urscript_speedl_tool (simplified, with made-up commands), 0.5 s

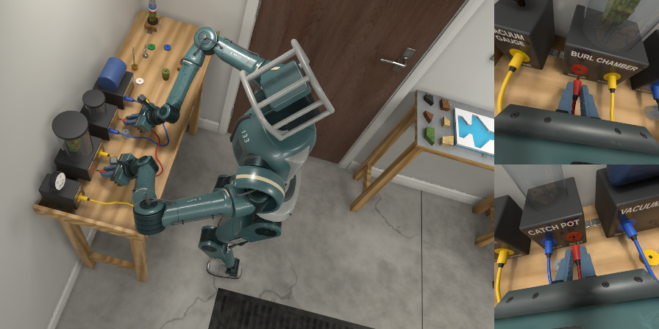R -217 1404 941, -77 61 18, 22 -2 98, 14. L -265 1410 710, -75 64 16, 21 -1 98, 14. Base. Camera 2318, 16 86 48, 98 -18 0

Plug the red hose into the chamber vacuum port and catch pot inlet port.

right: speedl(in_tool([0.008, -0.002, 0.025, 0.02, 0.03, 0.00]), a=5)
right: rq_move(255)
left: speedl(in_tool([0.018, -0.001, 0.020, -0.01, 0.01, -0.01]), a=5)
left: rq_move(254)
set_base([0.000, 0.000, 0.000])
